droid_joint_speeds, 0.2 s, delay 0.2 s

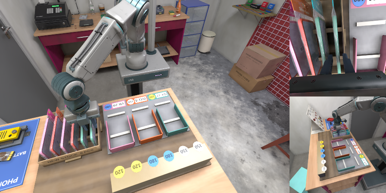R joints 6 43 -41 86 30 63 125, 545 -304 97, -1 0 -100, -3 100 0, 26. Torso joints 516. Base. Camera 899 -163 595, -67 18 -73, 26 96 -1

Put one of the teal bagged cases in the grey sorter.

[0.00, 0.00, 0.00, 0.00, 0.00, 0.00, 0.00, 0.77, 0.000, 0.000, 0.000, 0.00]
